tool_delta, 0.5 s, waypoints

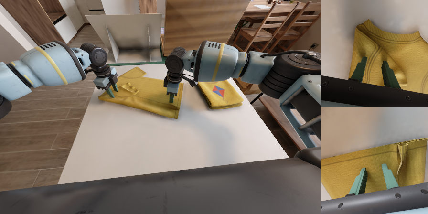R 61 428 370, 0 100 -1, -22 0 -98, 36. L -250 422 399, 1 100 0, 22 0 98, 36. Base. Head -6 54. Camera 1246, 0 81 58, 100 0 0

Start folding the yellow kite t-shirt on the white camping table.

R500500503 L499500503500501500500 B500500500
